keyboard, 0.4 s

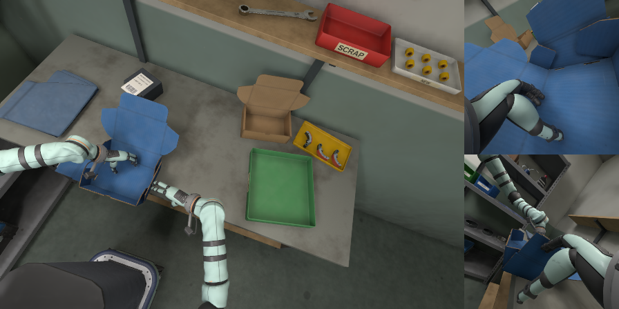R -123 811 194, -56 81 15, -65 -55 53, 81, tips 13 -11 103, 18 85 105, 4 89 106. L -289 893 324, 9 99 -15, -87 0 -49, 59, tips 13 2 104, 18 -72 106, 4 -65 103. Base. Camera 1757, 13 90 41, 99 -15 0

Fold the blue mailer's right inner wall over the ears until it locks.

R> a51 w16 i2 l1 index 0 2 0 middle 0 0 -1 L> d2 w3 thumb -1 0 0
